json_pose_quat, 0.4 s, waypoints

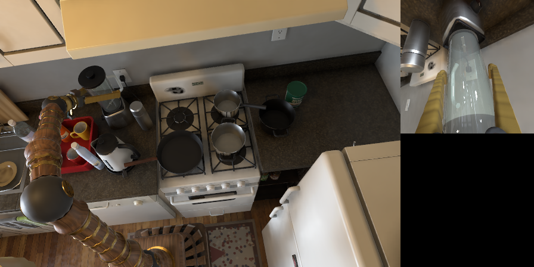R 877 133 251, 68 -41 -61, 51 86 0, 140. Camera -27 -409 1356, 46 5 -89, -9 -99 -11
{"arm": {"position": [0.877, 0.133, 0.251], "rotation": [0.425, 0.236, 0.866, -0.118], "gripper": 0.140}}

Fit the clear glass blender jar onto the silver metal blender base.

{"arm": {"position": [0.812, 0.171, 0.274], "rotation": [0.386, 0.242, 0.884, -0.104]}}
